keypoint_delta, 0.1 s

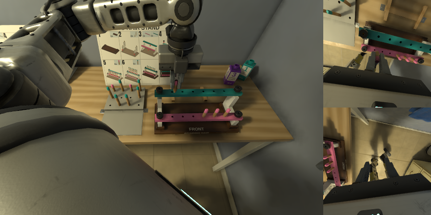R 334 258 32, 0 100 0, 42 0 -91, 42. L 47 276 307, -1 100 0, 100 1 3, 12. Base. Head 37 53. Camera 490, 0 79 61, 100 0 0

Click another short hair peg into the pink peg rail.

R500500500500501500500501500 L546513478490500500514500500 B500500500
